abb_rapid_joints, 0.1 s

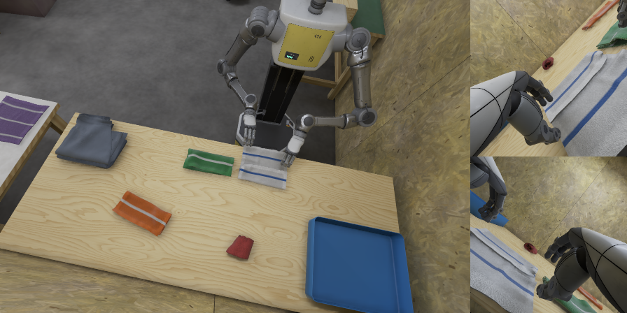R joints -9 27 -36 114 -61 -37 77, 527 -184 79, 72 0 -70, 70 8 71, 54, tips 13 16 134, 24 86 135, 6 86 135, -12 86 131. L joints 39 34 -74 113 -8 -70 73, 591 31 67, 32 -1 -95, -90 31 -31, 53, tips 13 -16 134, 25 -86 135, 7 -85 135, -11 -86 131. Torso joints 771. Base. Camera 1136 -251 1150, -43 0 -90, -15 99 8
T_ROB_R: MoveAbsJ [-9.0,27.2,-35.8,114.1,-61.2,-36.7,76.8], vmax, fine, tool0;
T_ROB_R: g_MoveTo 53.6;
T_ROB_R: Set_thumb [12.9,16.2,134.3];
T_ROB_R: Set_index [24.5,85.8,135.4];
T_ROB_R: Set_middle [6.3,86.1,135.0];
T_ROB_R: Set_ring [-11.6,86.3,131.4];
T_ROB_L: MoveAbsJ [38.9,34.4,-73.7,112.6,-8.0,-70.5,73.4], vmax, fine, tool0;
T_ROB_L: g_MoveTo 53.1;
T_ROB_L: Set_thumb [13.0,-16.2,133.8];
T_ROB_L: Set_index [25.3,-85.6,135.3];
T_ROB_L: Set_middle [6.5,-85.4,134.9];
T_ROB_L: Set_ring [-11.5,-85.9,131.2];
Set_torso [771.4];
Set_base [0.0,0.0,0.0];

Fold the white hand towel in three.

T_ROB_R: MoveAbsJ [-8.7,29.3,-37.2,115.6,-58.3,-37.4,73.7], vmax, fine, tool0;
T_ROB_R: g_MoveTo 54.0;
T_ROB_R: Set_thumb [13.0,16.2,134.3];
T_ROB_R: Set_index [24.5,86.2,135.5];
T_ROB_R: Set_middle [6.3,86.2,135.1];
T_ROB_R: Set_ring [-11.5,86.7,130.9];
T_ROB_L: MoveAbsJ [33.8,33.3,-75.3,113.7,-22.7,-72.6,77.1], vmax, fine, tool0;
T_ROB_L: g_MoveTo 52.9;
T_ROB_L: Set_thumb [12.8,-16.5,133.8];
T_ROB_L: Set_index [25.3,-85.7,135.3];
T_ROB_L: Set_middle [6.5,-85.6,135.0];
T_ROB_L: Set_ring [-11.5,-86.0,131.2];
Set_base [-0.1,0.0,0.0];
